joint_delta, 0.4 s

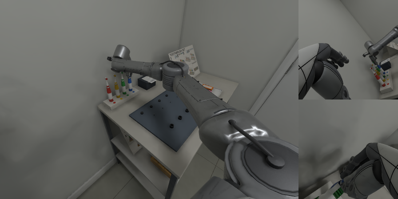R joints 80 41 -73 56 49 -75 84, 889 -349 165, 11 -3 -99, 69 -71 10, 4, tips 17 39 133, 26 59 135, 7 58 135, -11 46 60. L joints 42 31 24 133 79 -93 4, 560 227 370, 42 -51 -75, -44 61 -66, 104, tips 9 10 133, 25 -112 135, 6 -113 135, -11 -113 131. Torso joints 682. Base. Head -32 37. Camera 128 -45 554, 67 -42 -60, -53 -85 0

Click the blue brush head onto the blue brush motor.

R487493497492495511504496t498516494i497491496m500493497r500500500 L501500498497498500499500t500500500i500500500m500500500 B500500500 E500500
